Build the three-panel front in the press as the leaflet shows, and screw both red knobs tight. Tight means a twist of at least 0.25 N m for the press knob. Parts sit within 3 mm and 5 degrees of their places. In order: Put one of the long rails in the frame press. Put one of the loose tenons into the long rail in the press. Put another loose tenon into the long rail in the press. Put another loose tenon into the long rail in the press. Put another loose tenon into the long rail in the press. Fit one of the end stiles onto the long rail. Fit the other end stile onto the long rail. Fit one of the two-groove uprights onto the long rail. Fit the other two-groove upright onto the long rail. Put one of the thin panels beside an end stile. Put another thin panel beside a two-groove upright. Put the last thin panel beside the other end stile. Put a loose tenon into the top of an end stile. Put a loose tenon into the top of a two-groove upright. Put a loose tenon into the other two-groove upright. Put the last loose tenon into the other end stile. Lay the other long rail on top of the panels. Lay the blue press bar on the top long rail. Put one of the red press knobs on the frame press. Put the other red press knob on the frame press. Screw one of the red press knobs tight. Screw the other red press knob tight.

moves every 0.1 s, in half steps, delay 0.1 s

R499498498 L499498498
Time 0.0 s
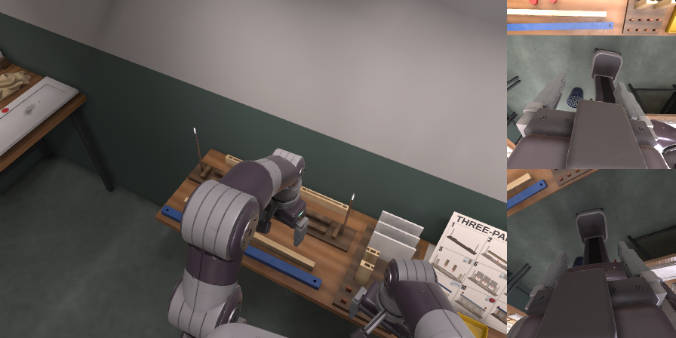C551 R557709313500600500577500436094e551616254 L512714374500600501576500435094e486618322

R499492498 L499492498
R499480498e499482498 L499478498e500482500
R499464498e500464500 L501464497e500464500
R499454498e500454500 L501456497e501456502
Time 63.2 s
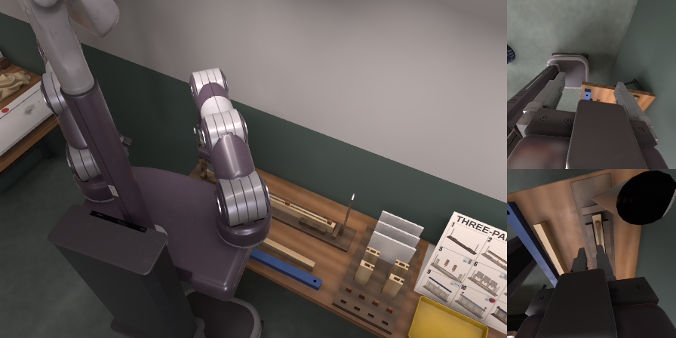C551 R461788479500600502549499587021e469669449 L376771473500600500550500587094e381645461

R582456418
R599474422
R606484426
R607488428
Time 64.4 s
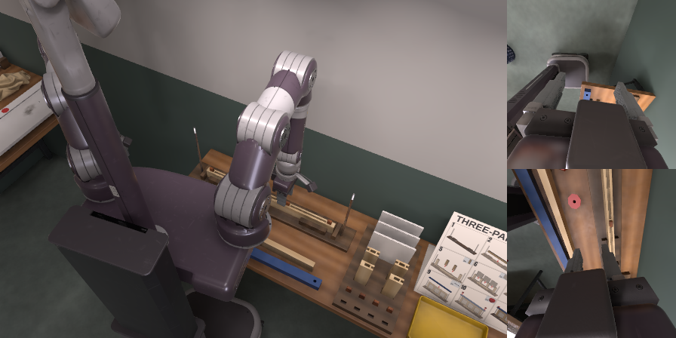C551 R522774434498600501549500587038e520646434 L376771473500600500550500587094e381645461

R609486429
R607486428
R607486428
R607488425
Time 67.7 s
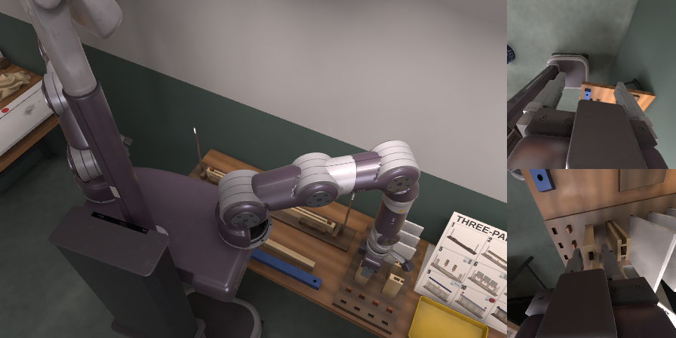C551 R581793383500600500549500587038e568665382 L376771473500600500550500587094e381645461

hold
hold
R499494499
R499476499
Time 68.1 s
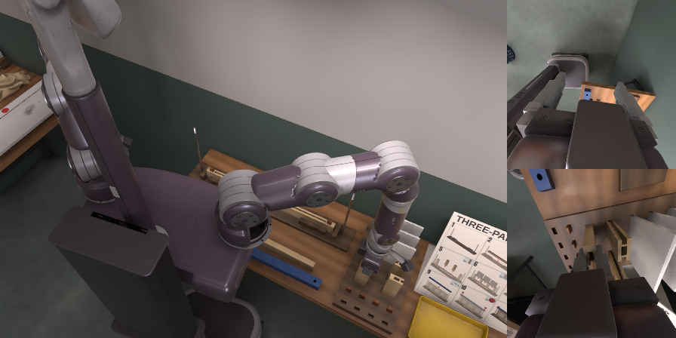C551 R581793383501600500549500587018e568666382 L376771473500600500550500587094e381645461

R497456500
R494432500
R490416501
R474416513
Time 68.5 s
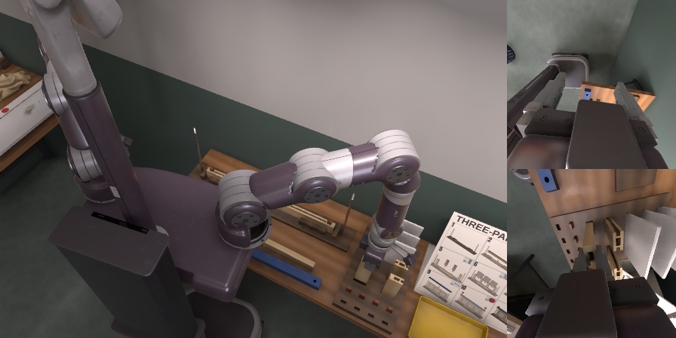C551 R580782383501600500549499587018e566658382 L377771473500600500550500587094e381645461

R453428526
R424450541
R402468558
R391482568500500503500
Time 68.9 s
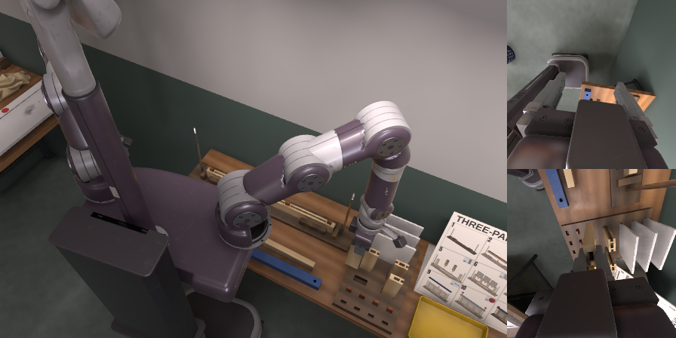C551 R569769390501600500549499587018e559643386 L376771473500600500550500587094e381645461

R390490572
R391496576
R395498578
R394500579
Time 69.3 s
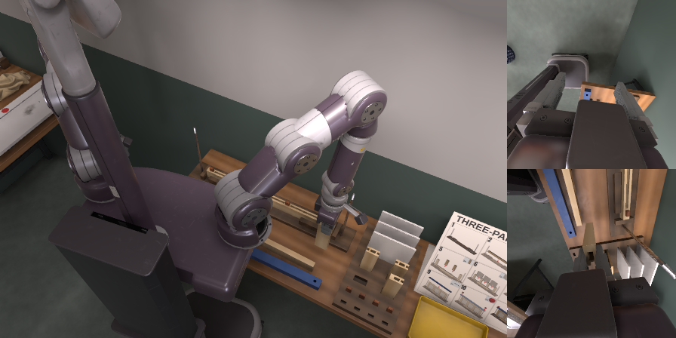C551 R547767405501600499549500587018e550639404 L376771473500600500550500587094e381645461

R394500579
R394500579
R394498579
R392500578
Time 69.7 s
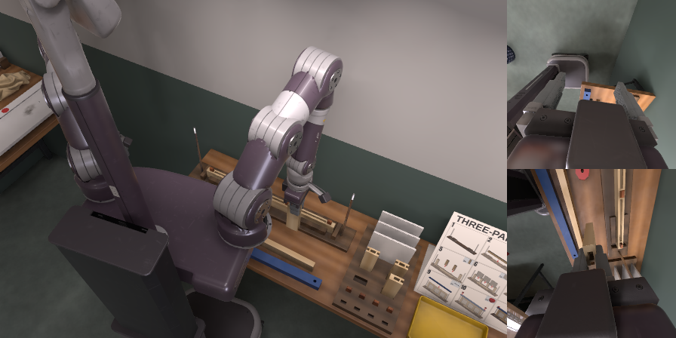C551 R525767422502600499549500587018e532640426 L376771473500600500550500587094e381645461

R394500576503500503500
R395500578
R402498574
R425498557
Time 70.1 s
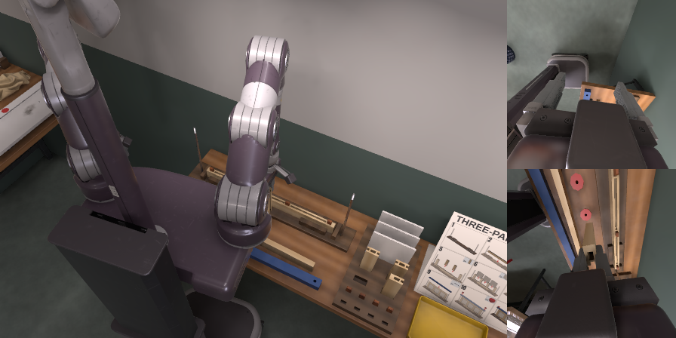C551 R503767439502600499549500587018e505639439 L376771473500600500550500587094e381645461

R450498537
R464498529
R467498527
R467496527501500501500
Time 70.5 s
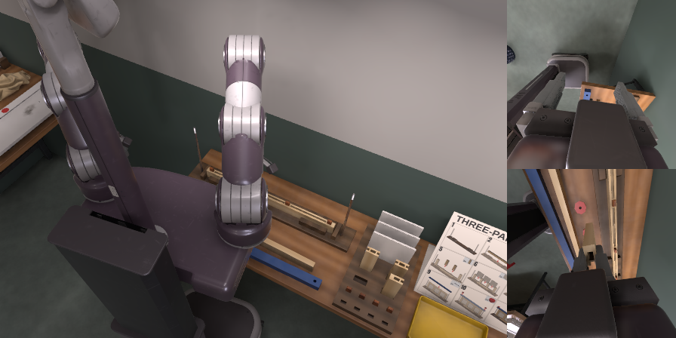C551 R492767447501600500549500587018e493640441 L376771473500600500550500587094e381645461

R466496528
R470498524
R479498519
R481496517
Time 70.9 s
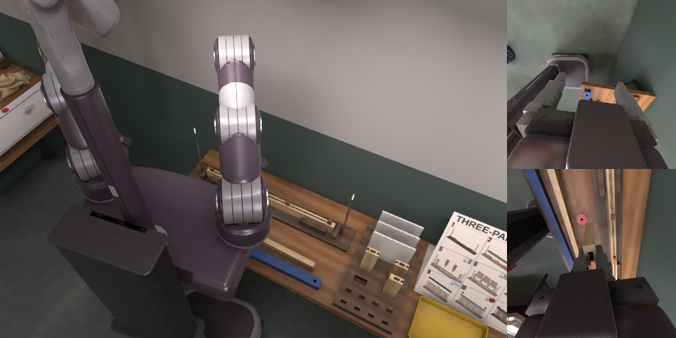C551 R486767452500600500549500587018e487640442 L376771473500600500550500587094e381645461

R479496516
R479498516
R478498514
R478498514
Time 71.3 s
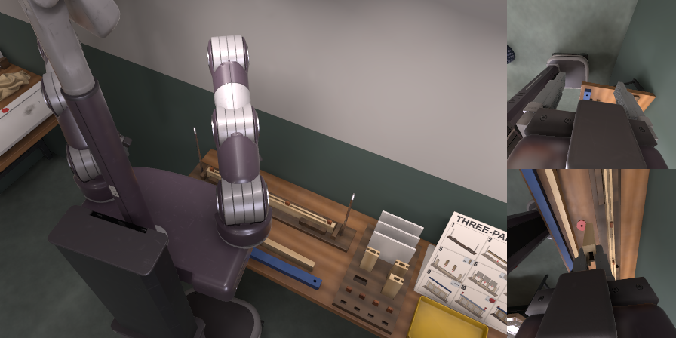C551 R481767456500600500549500587018e483641442 L376771473500600500550500587094e381645461

R478498514
R474498518
R447498540
R419498562
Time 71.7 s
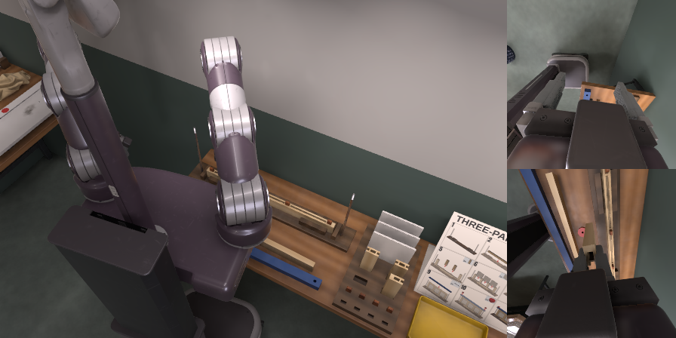C551 R475767461501600500549500587018e479641442 L376771473500600500550500587094e381645461

R412502573
R424506574
R452514570
R478520563
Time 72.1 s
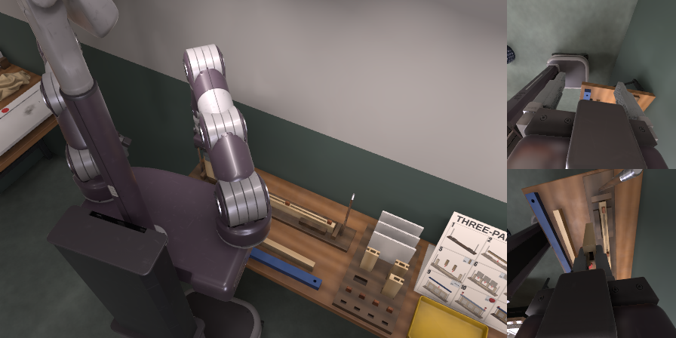C551 R458769476501600499549500587018e469648444 L376771473500600500550500587094e381645461

R496522552
R502518538
R503510519
R501502504
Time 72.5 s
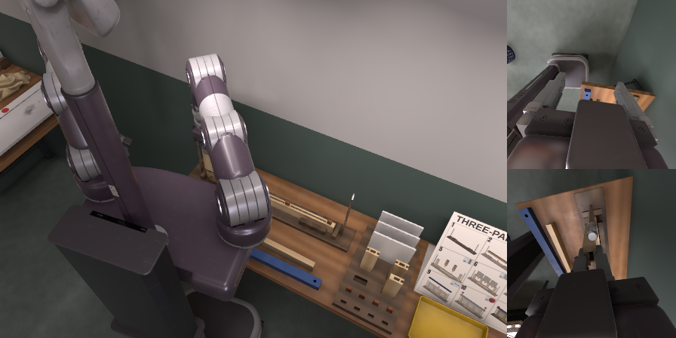C551 R457773487500600500549500587018e469657448 L376771473500600500550500587094e381645461

R501498499
hold
hold
hold
R503498497
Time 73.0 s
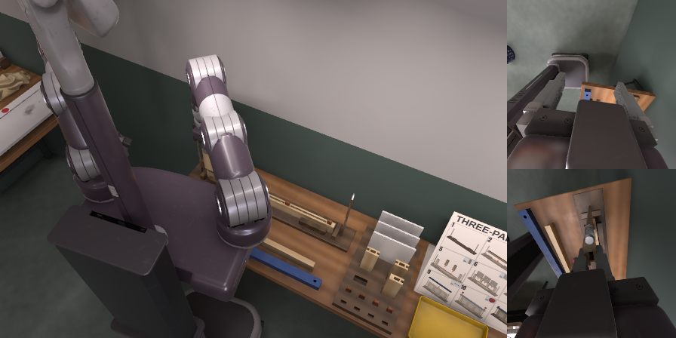C551 R457773487500600500549500587018e469658448 L376771473500600500550500587094e381645461

R504498496
hold
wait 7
R501498499
R501500504500498500500
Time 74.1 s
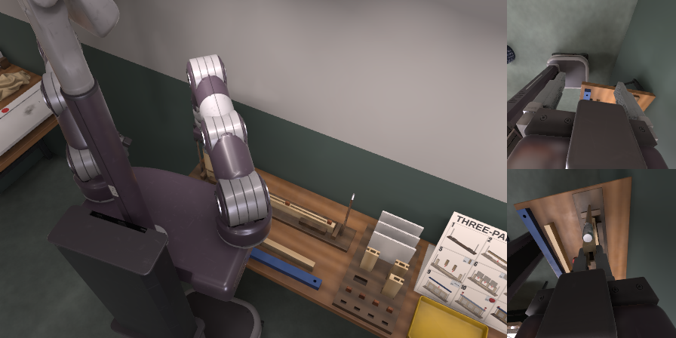C551 R457774487500600500549500587018e469658448 L376771473500600500550500587094e381645461

R501500507
R501500510
R503504506
R501508501
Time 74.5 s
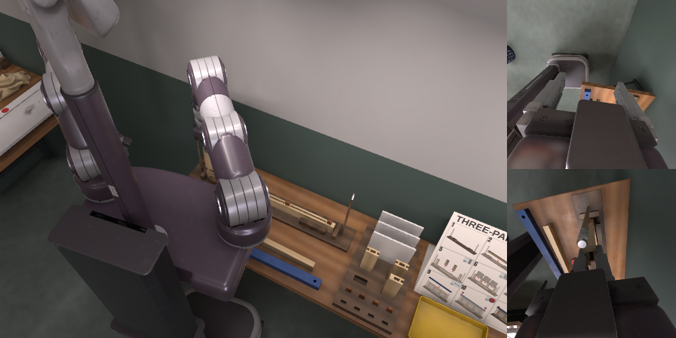C551 R457774489501600500549500587018e469660448 L376771473500600500550500587094e381645461

R501508499
R500508497
R502510496
R500510497
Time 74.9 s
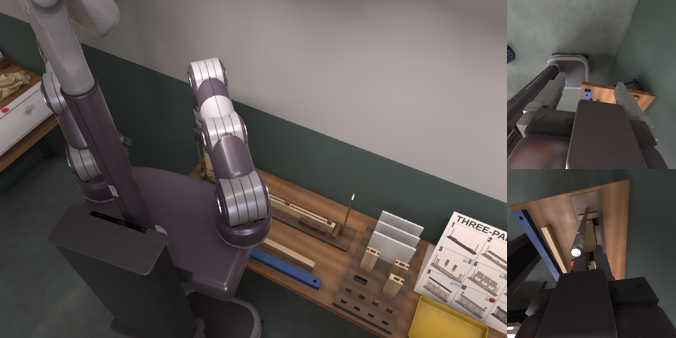C551 R458776489500600500549500587018e469662449 L376771473500600500550500587094e381645461

R500510497
R501510499
R501510499
R500508497
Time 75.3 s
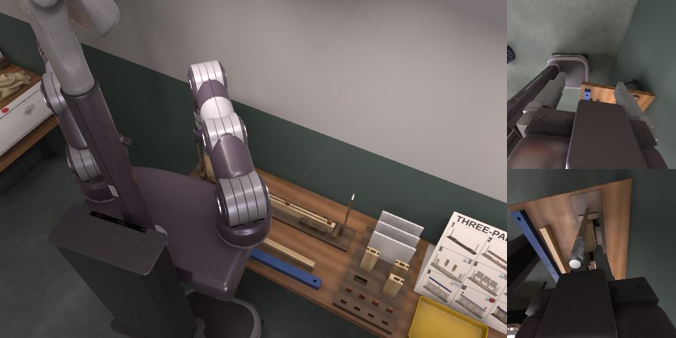C551 R457779489501600500549500587018e469664450 L376771473500600500550500587094e381645461

hold
R502500496
hold
hold
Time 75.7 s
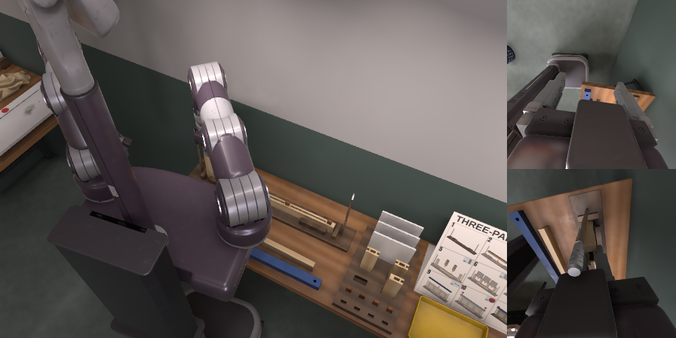C551 R457780489501600500549499587018e469665450 L376771473500600500550500587094e381645461

hold
R502500496500500500515
R502500496500500500514
hold
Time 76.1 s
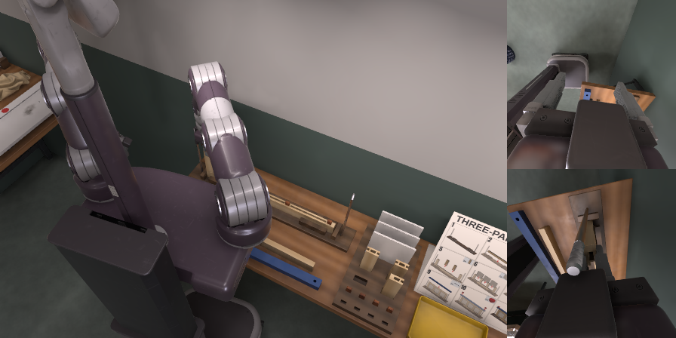C551 R457780489501600500549500587031e469665450 L376771473500600500550500587094e381645461

R501498499
R501494499
R501478499
R502458496
R504452483
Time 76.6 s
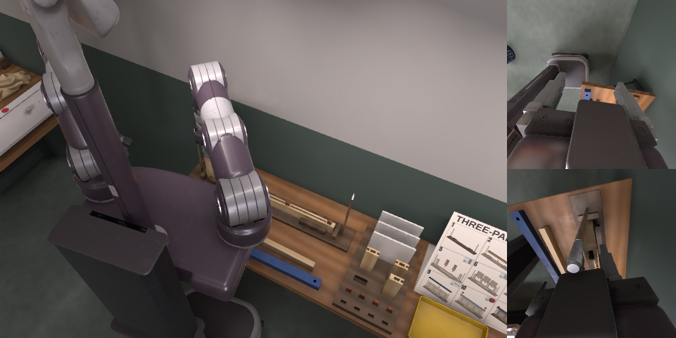C551 R458778489501600500549500587032e469663450 L376771473500600500550500587094e381645461

R510456467
R523470439
R539482414500500500506
R563492406
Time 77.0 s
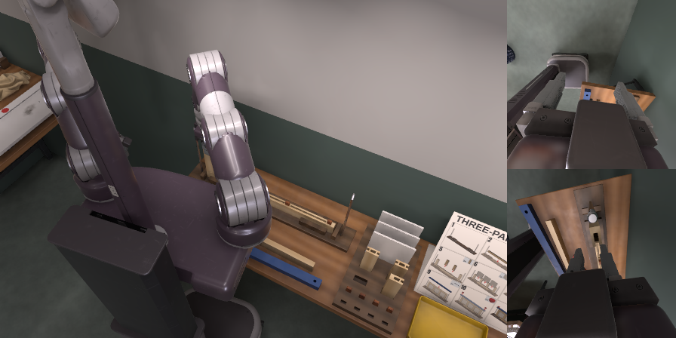C551 R460770483500600501549499587032e470652446 L376771473500600500550500587094e381645461

R589496407
R604498418
R609500424
R594500437
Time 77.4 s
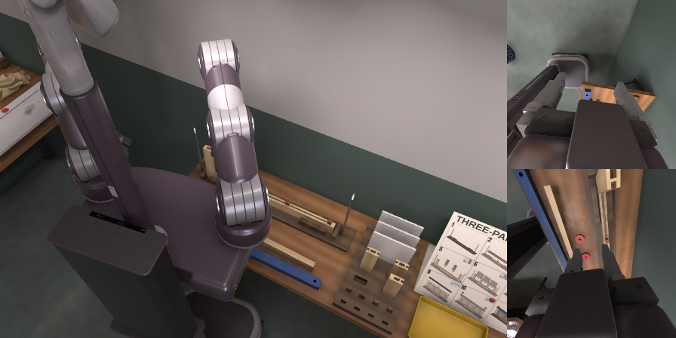C551 R476768464500600501548499587038e480643443 L376771473500600500550500587094e381645461

R578500446
R568500456499502499500
R578500449
R595498441499500499500
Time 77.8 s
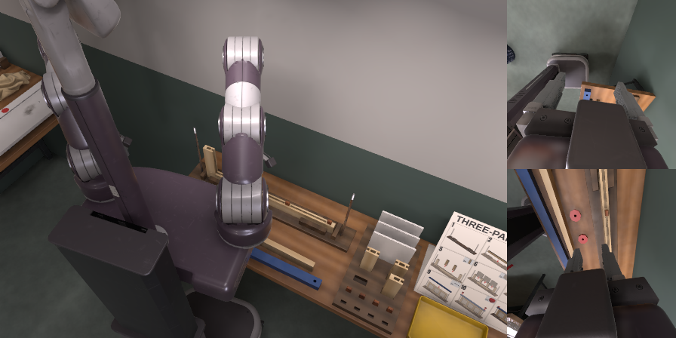C551 R493769452500600501549499587038e493641442 L376771473500600500550500587094e381645461

R608498432
R613498431499500496500
R615500424
R612502421
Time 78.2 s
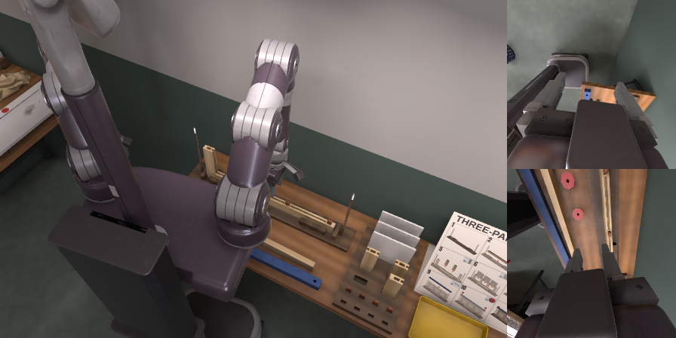C551 R514768440500600500549500587038e513640436 L376771473500600500550500587094e381645461

R609502424
R612500424
R610500422
R609502421497502497500
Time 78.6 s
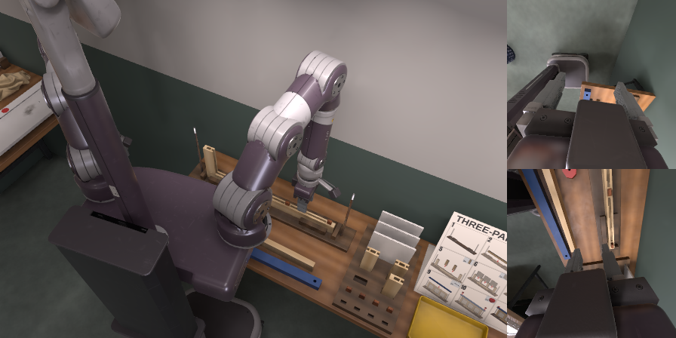C551 R538768424500600500549499587038e536640422 L376771473500600500550500587094e381645461

R590502433
R558504454
R534504469
R525504474e514508477
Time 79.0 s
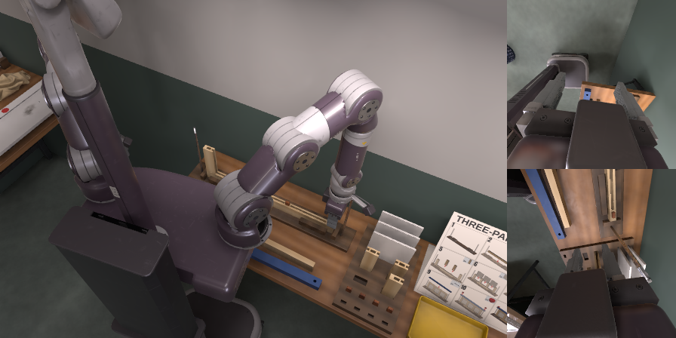C551 R557768411501600500550500587038e549641407 L376771473500600500550500587094e381645461

R525502474e510506478
R525502474
R524504473
R523504474
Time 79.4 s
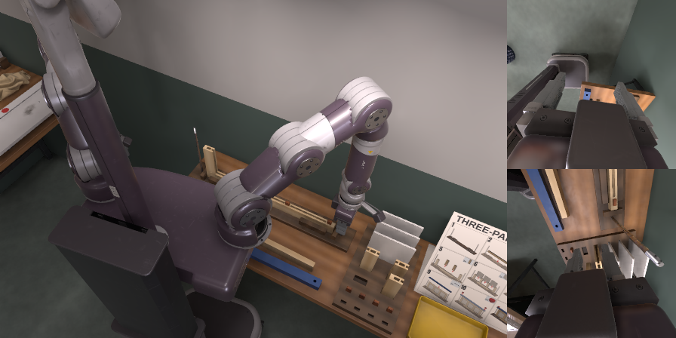C551 R563769406501600500550499587038e553642402 L376771473500600500550500587094e381645461

R527500476499500501500
R527500476
R527502473
R526502472
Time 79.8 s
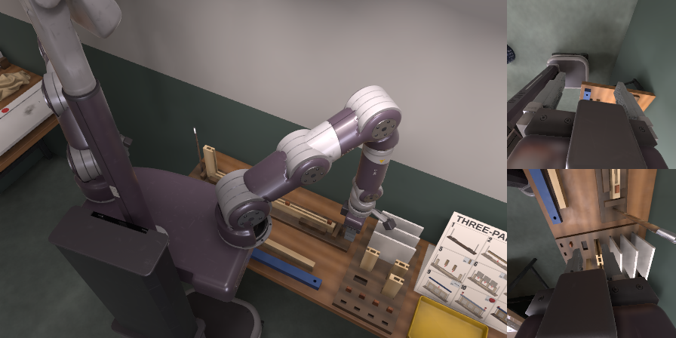C551 R568770401500600501549499587038e557643397 L376771473500600500550500587094e381645461

R526500472
R528500472
R546504456
R570506432
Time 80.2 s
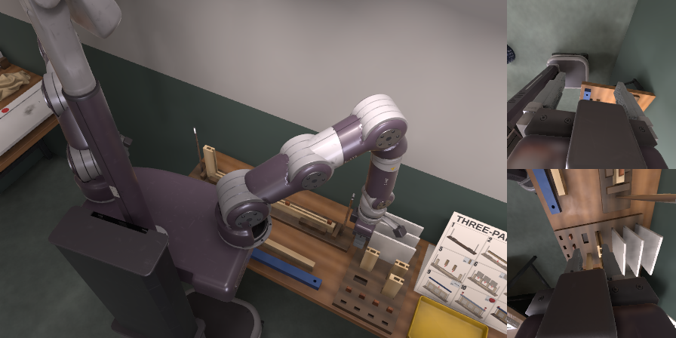C551 R574770396500600500550500587038e559644392 L376771473500600500550500587094e381645461

R587510414
R588512410
R576524423
R557538446
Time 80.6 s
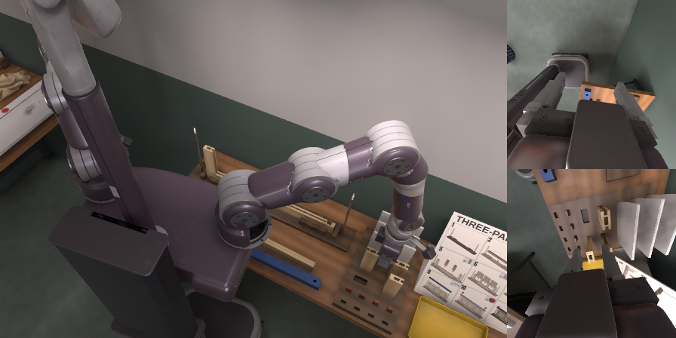C551 R591773380500600500550500587038e564650378 L376771473500600500550500587094e381645461

R537544467
R522540483
R510528493
hold
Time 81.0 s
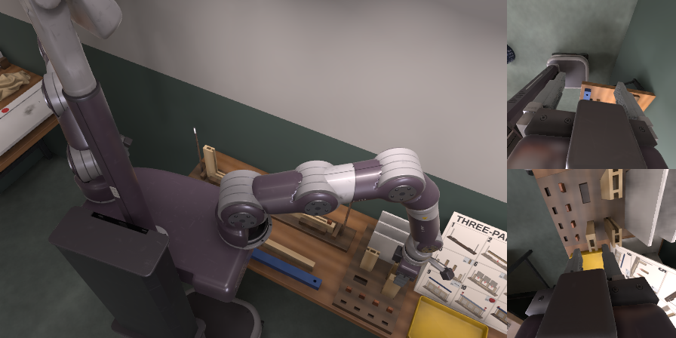C551 R600782372500600500550500587038e568662372 L376771473500600500550500587094e381645461

hold
hold
hold
R499498499
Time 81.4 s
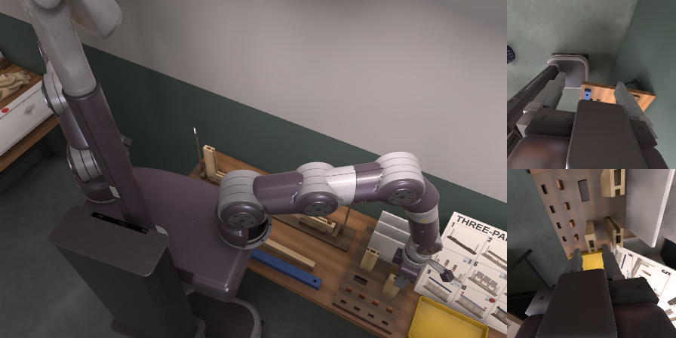C551 R601784372500600500550500587038e568663372 L376771473500600500550500587094e381645461

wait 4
R497498500
R496498501
hold
hold
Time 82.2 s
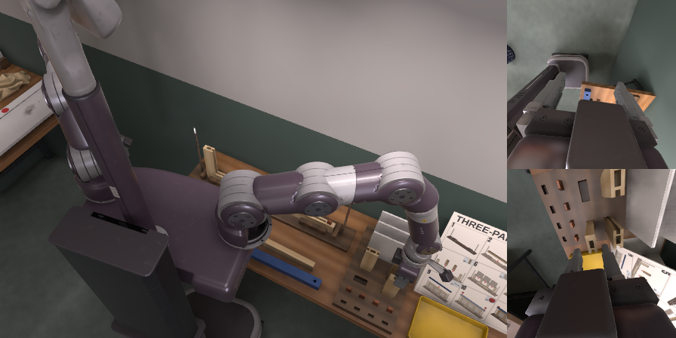C551 R600784372500600500550500587038e568663372 L376771473500600500550500587094e381645461

hold
R499516501
R497536503
R497544503
R500536500
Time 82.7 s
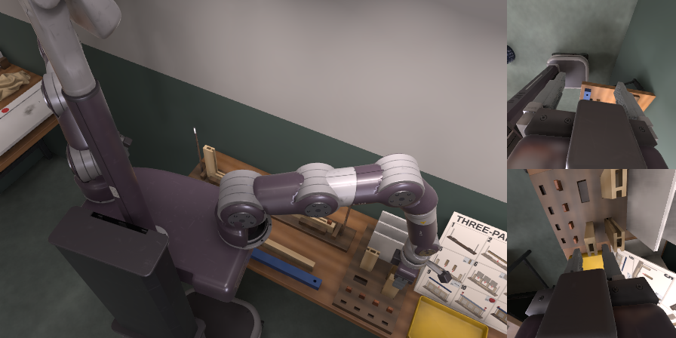C551 R600787372500600500550500587038e569667373 L376771473500600500550500587094e381645461

R499522499
R496506498500500500462
R497498500
hold
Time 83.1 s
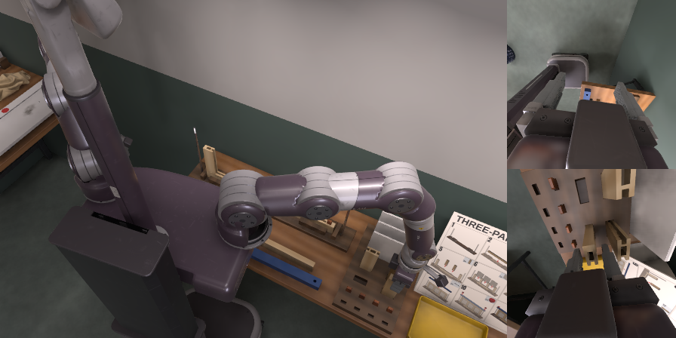C551 R600793372500600500550500587035e570672373 L377771473500600500550500587094e381645461

hold
R499494499
R499476499500508500500
R497454500500516500500
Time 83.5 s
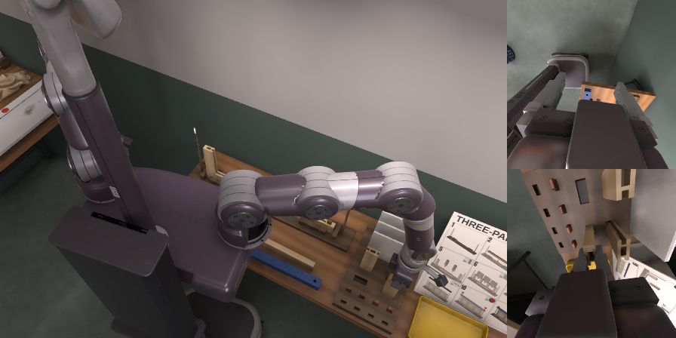C551 R600793372500600500549500587018e570671373 L376771473500600500550500587094e381645461

R494432500500526500500
R491418502501536499500
R478420509501548501500
R464436514501560501500
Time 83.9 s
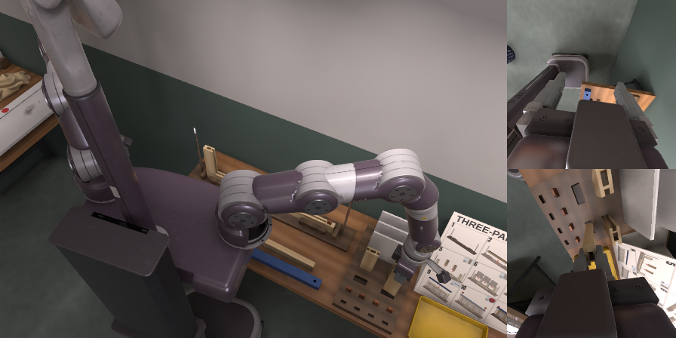C551 R600780373501600500564499576018e567659373 L377771473500600500550500587094e381645461

R451460520501566501500
R442476525501570501500
R438486529501570501500
R436490528501570501500
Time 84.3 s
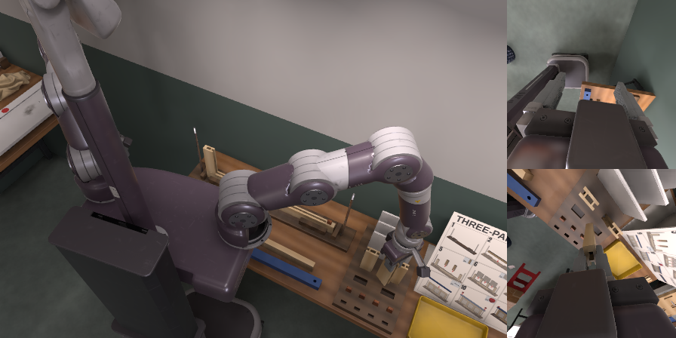C551 R591770377501600500592499539018e563648376 L376771473500600500550500587094e381645461

R436492528501570501500
R436492528501570501500
R436492528501570501500
R438492529501570501500
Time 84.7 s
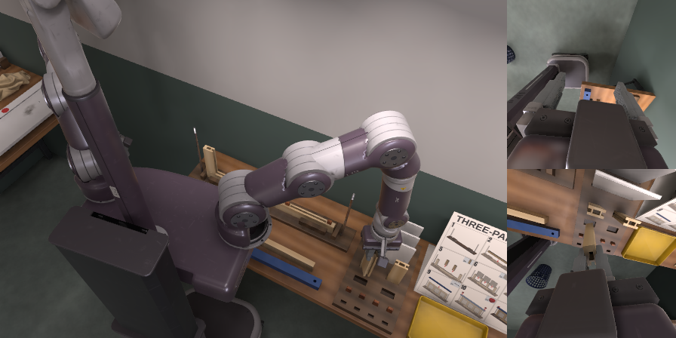C551 R578769383501600500599499488018e560643381 L376771473500600500550500587094e381645461

R440494532501570501500
R444494534501570501500
R451494538501570501500
R458492543501570501500e484494542
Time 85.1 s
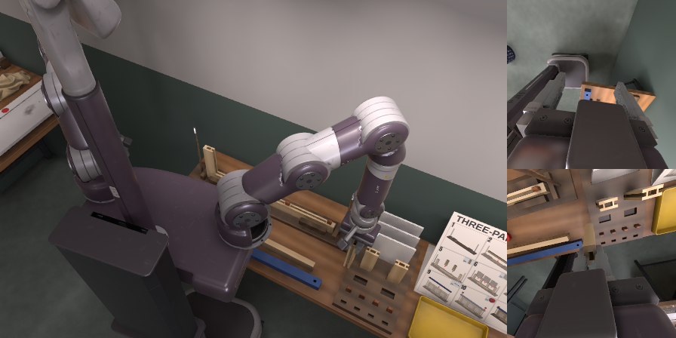C551 R565768389501600500580499440018e557640388 L376771473500600500550500587094e381645461

R465494548503570500500e483494544
R472494552503570500500e482494549
R476494557504570502500e480496550
R480496561503570500500e476498551
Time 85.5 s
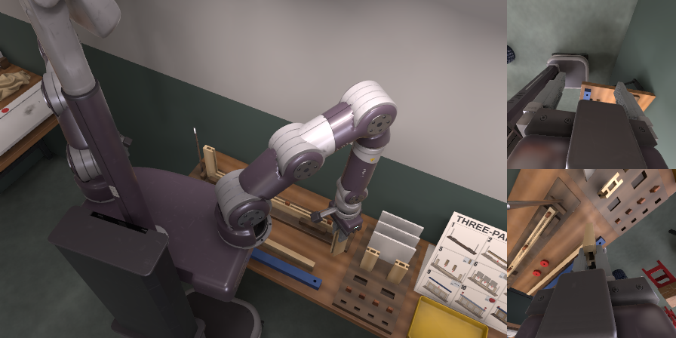C551 R557767399501600499540499408018e553639398 L376771473500600500550500587094e381645461

R482498561503568500500e474500552
R484498563503568500500e473502551
R488500567503566500500e475506547
R493504570503562500500
